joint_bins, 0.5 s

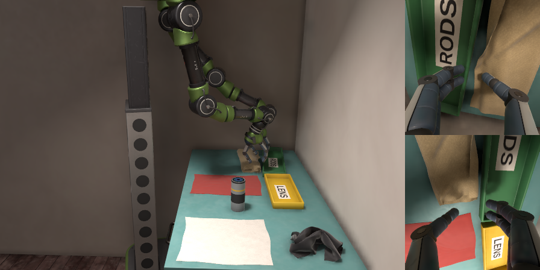R joints -13 7 76 14 -109 29, 458 -118 872, 17 -4 -99, 95 -25 17, 49, tips 0 -34 145, 12 32 147, -12 32 147. L joints -19 33 31 2 -96 4, 547 59 846, 14 -4 -99, -96 25 -14, 31, tips 0 25 146, 12 -23 147, -12 -23 147. Torso joints 811. Base. Camera -136 -1674 1491, 19 94 -28, 98 -20 -1

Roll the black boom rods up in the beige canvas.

126 125 136 124 131 130 102 128 128 128 128 128 128 128 128 128 128 110 162 127 126 129 102 128 129 128 128 126 129 128 125 128 128 128 128 128
